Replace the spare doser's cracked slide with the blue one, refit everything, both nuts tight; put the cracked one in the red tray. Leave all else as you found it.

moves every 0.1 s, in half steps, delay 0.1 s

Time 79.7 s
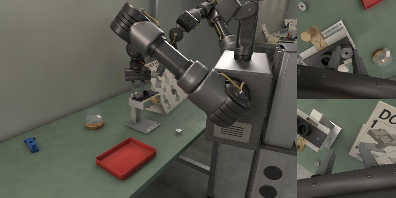C523 R517588543461592495488500599056e588505587 L491601499500600500403500474026e488518438

L500498500499470502500
hold
L500502500500500500500
hold
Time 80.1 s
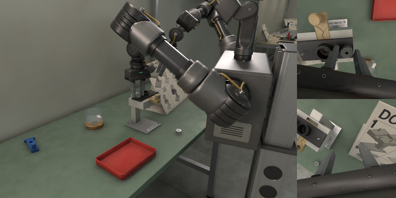C523 R517588543461592495488500599056e588505587 L491601499500600500417500444035e489517438

hold
hold
L500498500500546500500e510486499
L500498500500594500500
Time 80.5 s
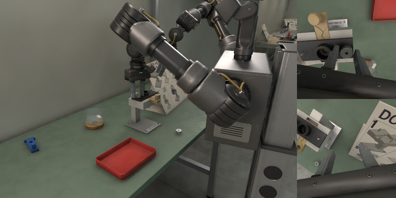C523 R517588543461592495488500599056e588505587 L491601499500600500417500444035e488518438

L501500498500618500500
L503500499500618500500e518480501
L500500500500618500500
L500500500500618500500
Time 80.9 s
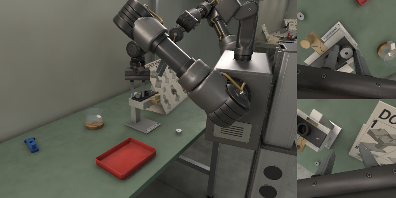C523 R517588543461592495488500599056e588505587 L492601499500600500401500513035e491514438

L500500500500620500500e521478503
L500500500500620500500
L500498500500618500500
L501498498500620500500e523480504
